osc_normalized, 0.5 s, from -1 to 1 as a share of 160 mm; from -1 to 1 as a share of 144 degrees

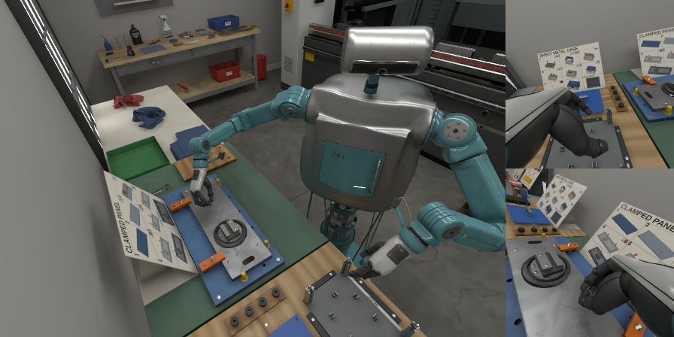R 388 -453 87, -1 33 -94, 100 1 0, 8, tips 16 35 124, 24 55 125, 5 60 125. L 441 113 172, -10 -49 -87, -98 19 1, 37, tips 15 -11 124, 15 -82 126, 6 -44 74. Base. Camera 868 83 828, -64 -42 -65, -50 86 -7

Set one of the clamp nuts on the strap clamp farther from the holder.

[0.617, 0.434, -0.003, -0.100, -0.022, 0.144, 1.00, 0.000, 0.000, 0.000, 0.000, 0.000, 0.000, 0.000, 0.000, 0.000, 0.000, 0.000, 0.000, 0.000, 0.000, 0.000, 0.22, 0.000, 0.000, 0.000, 0.000, 0.000, 0.000, 0.000, 0.000, 0.000, 0.000, 0.000, 0.000]
